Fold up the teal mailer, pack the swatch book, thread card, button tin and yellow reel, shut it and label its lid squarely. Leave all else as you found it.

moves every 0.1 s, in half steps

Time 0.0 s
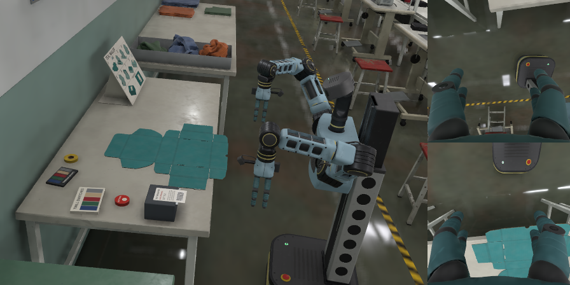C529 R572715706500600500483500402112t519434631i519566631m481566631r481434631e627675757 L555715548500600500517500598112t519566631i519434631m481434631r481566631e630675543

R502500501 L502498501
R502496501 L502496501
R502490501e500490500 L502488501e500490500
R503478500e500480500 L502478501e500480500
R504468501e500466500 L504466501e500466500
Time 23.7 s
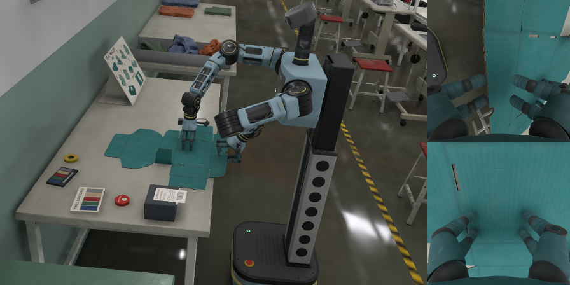C529 R491755697500600500493500400077t519454631i519546631m481545631r481453631e532657745 L529757668445584504417445506033t519525609i519475609m481475609r481525609e528680604

L466486498499500494500e495472483
L473468501499500492500e494466485
L472454503500498487500e495460481
Rt501502500m500501500 L463448504500500484500
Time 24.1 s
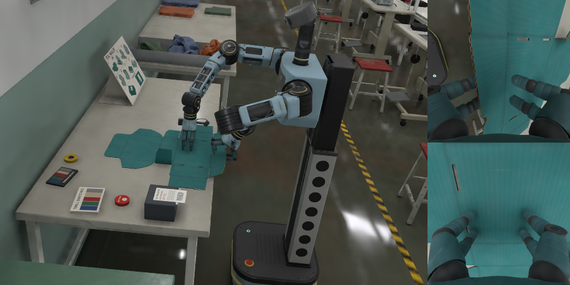C529 R491755697500600500493500400076t519454631i519546631m481545631r481453631e532657745 L524753668449586504414449506035t519525609i519474610m481474610r481525609e527675601

Ri500499500r500503500 L449448505500500482500i500501499m500501499
L438454506498500480500
L426466502i500502498m500502498
Rt501502501i500498501 L422478498499500492500
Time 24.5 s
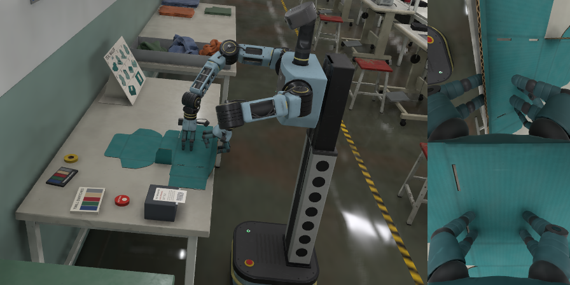C529 R491756697500600500493500400076t519454631i519547631m481546631r481454631e532657745 L515745668458591503409458506035t519525609i519474611m481474611r481525609e527668597

Rm500501501 L418494493m500503498
L421508490i500502498
L431520490i500502498m500502498e500498500
Ri500497501 L442526492
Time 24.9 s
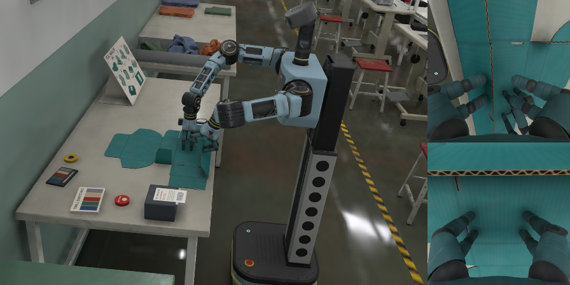C529 R491755697500600500493500400076t519454631i519547631m481546631r481454631e532657745 L502746667460592503409460507033t519525609i519475609m481475609r481525609e527667595

L461528494i500501500m500502499
L477526497i500499501
L487522497
L487522497i500498502m500500501
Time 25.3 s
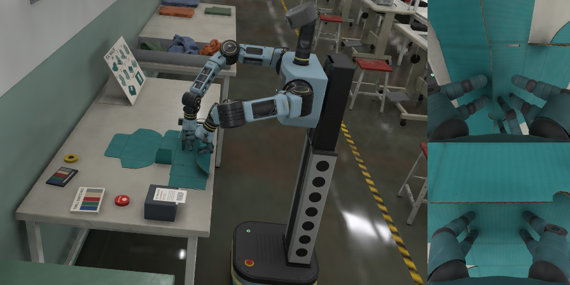C529 R491755697499600500493500400076t519454631i519547631m481546631r481455631e532657745 L499749666460592503409460507032t519525609i519477607m481477607r481525609e527667595

Ri500496501m500501500 L490520497i500497503m500499502
L490518497i500497504m500498503
Li500496505m500497504
Li500495506m500497505
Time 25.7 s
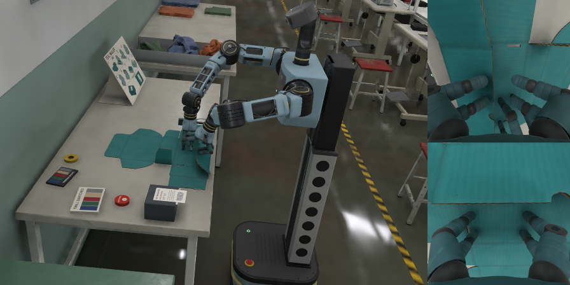C529 R491755697499600500493500400076t519454631i519547631m481546631r481455631e532657745 L498749666460592503408460507031t519525609i519478606m481478606r481525609e527668596

Rt500502501 Li500494507m500496506
Ri500495500 L493512496
R502526501 L511494499i500493507m500495506
R497526503 L534472499502496501500t500503503i500489510m500492509r500503503
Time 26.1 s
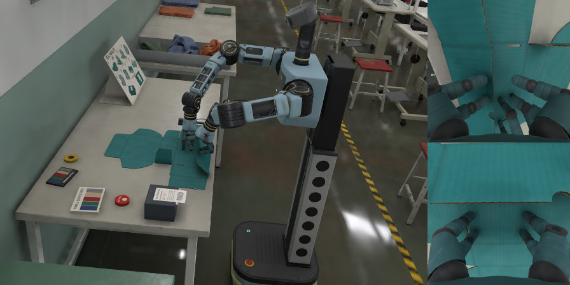C529 R491755697500600500493500400076t518454631i519546631m481546631r481455631e532657745 L500748666460592503409460506033t519525609i519475610m481476610r481525609e527667595

R496526502t501502501 L559444491504488498500t500506506i500484512m500486511r500507506
Rr500501501 L575422481508478494500i500486509m500487509
Ri500496501 L575428468513464487500i500497501e518472456
L567450462517450483500i500504497
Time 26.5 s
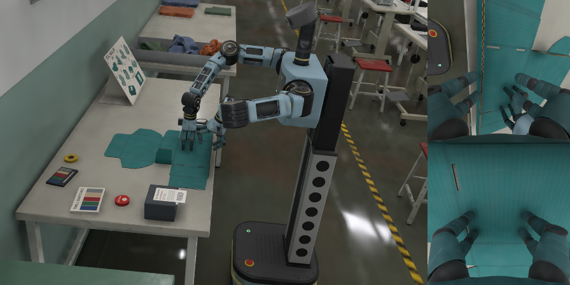C529 R491755697500600500493500400076t519453631i519545631m481545631r481454631e532658745 L512736662463593503407464490051t519531615i519463619m481462620r481531615e529664589

L555478457519436477500i500506495m500502498
L547498458521426474500i500504497m500506496
Rt500503500 L544510459520422472500m500506495
Rt500504500i500497501 L541514459517420473500
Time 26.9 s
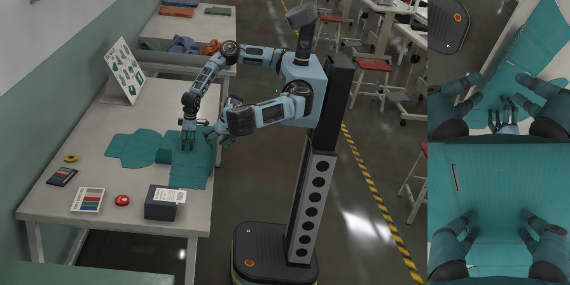C529 R491755697500600500493500400076t519453631i519545631m481545631r481454631e532658745 L522735655476597502417481447046t519531615i519468615m481467616r481531615e534665580

L541516459511420473500m500502498e528514463
Rt499504500 L540516458509420474500e530510460
Rm500502500r500501500 L538514459507422475500e531508466
Ri500497501 L536514462505426475500
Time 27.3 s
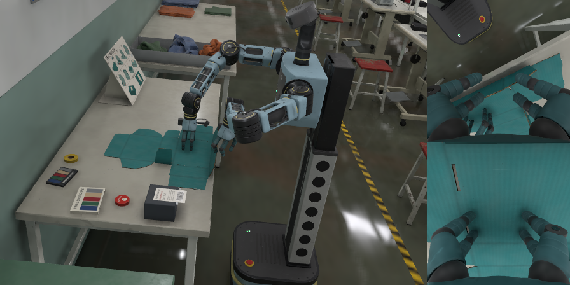C529 R491755697500600500493500400075t519454631i519545631m481545631r481454631e532657745 L530737647491600501450496414046t519531615i519469615m481469615r481531615e539668574

L531512468502438478500
Rm500502501 L522510476501452483500
L511506486500470490500
hold
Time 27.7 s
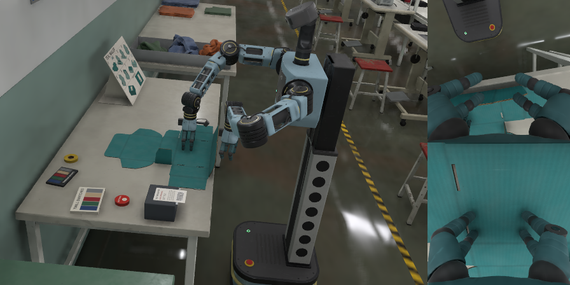C529 R491755697500600500493500400075t519454631i519545631m481545631r481454631e532658745 L534739643500600501475500403046t519531615i519469615m481469615r481531615e544669569

Rt499503501i500498501m500503501
Rr500501501
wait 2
Rm500503500
hold
L495500503
hold
